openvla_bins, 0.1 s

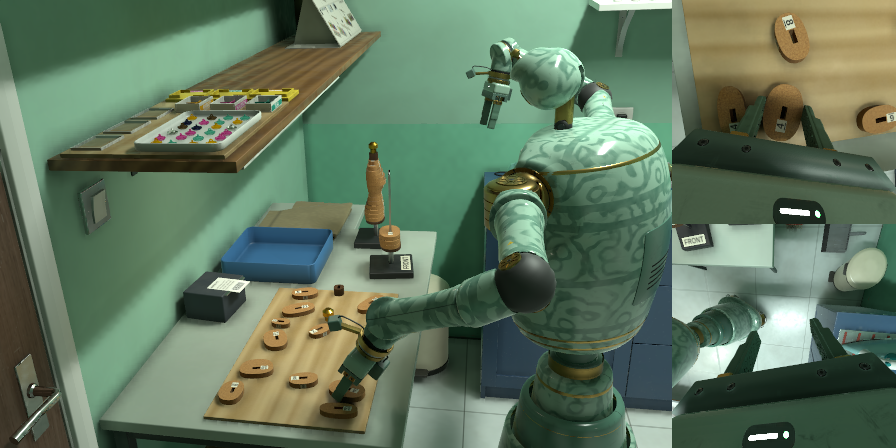R 460 -307 2058, -18 94 28, -8 -29 95, 70. L 20 326 1362, -39 73 56, 49 -35 79, 50. Base. Camera 843, -5 -92 -38

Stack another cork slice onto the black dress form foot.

128 128 128 128 128 128 161 127 120 125 128 128 128 105 128 128 128
